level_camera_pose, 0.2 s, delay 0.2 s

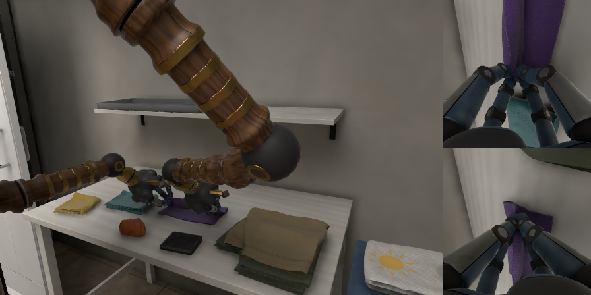R -40 490 1008, 38 71 59, -83 55 -12, 1, tips 0 -7 182, 9 1 183, 3 13 182, -12 0 181. L -238 491 1093, 48 70 53, 38 39 -84, 2, tips 0 11 180, 14 -5 181, 1 -11 183, -12 4 181. Base. Camera 545, -1 25 97, 100 3 0
R490622502538571559417555488001t500500500i500500500m500500500r500500500 L440623523548570553538539416002t500500500i500500500m500500500r500500500 B500500500

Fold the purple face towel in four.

R489626500539571560417555488000t500524487i468499481m497469480r529500482 L439627521548569554538539416000t500481489i471505482m498530481r528496481
